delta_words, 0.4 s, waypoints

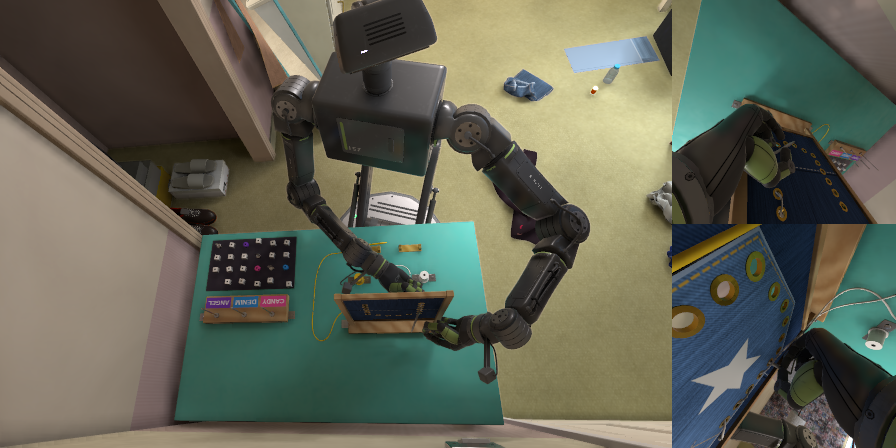R 90 1034 225, 80 -37 -48, 24 92 -30, 0, tips 19 38 106, 19 52 108, 6 45 63, -10 43 56, -22 41 51. L 73 1007 151, -92 25 31, -18 -96 23, 5, tips 17 -32 106, 18 -62 108, 7 -43 74, -10 -40 66, -22 -39 59. Base. Camera 1206, -13 91 41, 99 14 0

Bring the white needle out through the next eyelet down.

R left 1 up 1 near 3 tipaway 0t500510495i502490494m500499500r500499500l501499501 L right 0 tipaway 0 close 1t501500500i500500500m500500500r500500499l500500500 B500500500
